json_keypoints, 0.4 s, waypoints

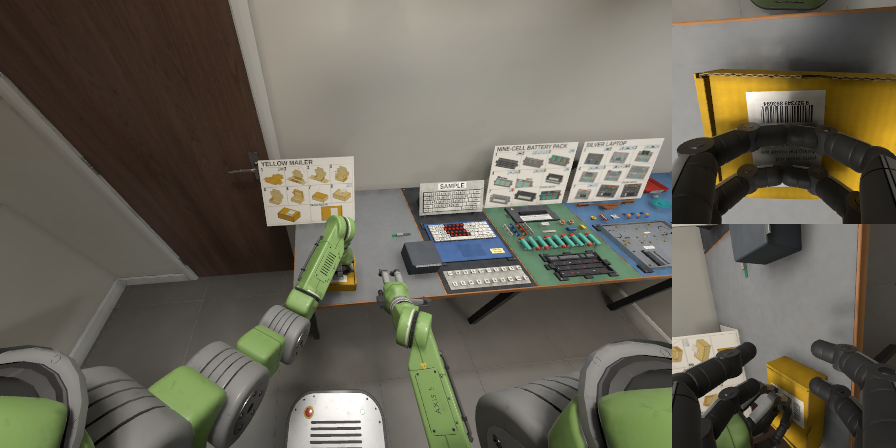R 443 -168 141, 75 0 -66, -66 0 -75, 46, tips 18 -31 147, 18 31 147, -18 30 146, -18 -30 147. L 544 -16 55, 3 0 -100, 1 100 0, 0, tips 18 7 130, 18 -4 130, -18 -6 130, -18 5 130. Base. Camera 111 -2 812, 66 -1 -75, -1 -100 0
{"right": {"points": [353.6, -168.6, 220.6, 465.1, -168.3, 165.3, 421.4, -168.2, 116.2], "thumb": [18.1, -30.7, 146.5], "index": [18.4, 31.1, 146.8], "middle": [-18.4, 30.4, 146.5], "ring": [-18.4, -30.2, 146.5]}, "left": {"points": [539.7, -16.2, 174.6, 543.8, -6.2, 54.7, 543.6, -26.2, 54.7], "thumb": [18.3, 6.9, 130.0], "index": [18.4, -3.5, 129.9], "middle": [-18.4, -6.4, 130.2], "ring": [-18.4, 5.0, 130.2]}, "base": [0.0, 0.0, 0.000]}

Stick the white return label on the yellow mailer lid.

{"right": {"points": [352.7, -168.5, 221.2, 464.2, -168.2, 166.0, 420.5, -168.1, 116.9], "index": [18.4, 30.7, 146.7], "middle": [-18.4, 30.7, 146.5], "ring": [-18.4, -30.9, 146.4]}, "left": {"points": [530.0, -16.5, 172.3, 532.2, -6.3, 52.3, 532.0, -26.3, 52.2], "thumb": [18.3, -1.0, 125.2], "index": [18.4, 7.6, 122.7], "middle": [-18.4, 6.6, 122.3], "ring": [-18.4, -6.7, 122.4]}, "base": [0.2, 0.3, 0.000]}
